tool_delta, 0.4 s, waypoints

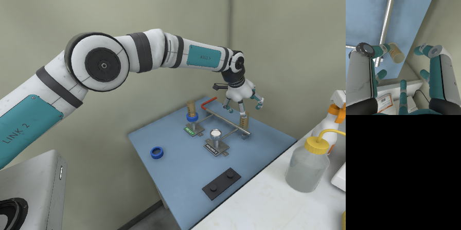R 248 407 595, 35 90 25, 94 -34 -8, 93, tips 0 -59 147, 49 -16 146, 31 43 147, -30 42 146, -50 -16 147. Base. Camera 538, -10 56 82, 98 17 0

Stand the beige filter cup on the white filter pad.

R503503507499501498475t500515500i489503500m493490500r507491500l511503500
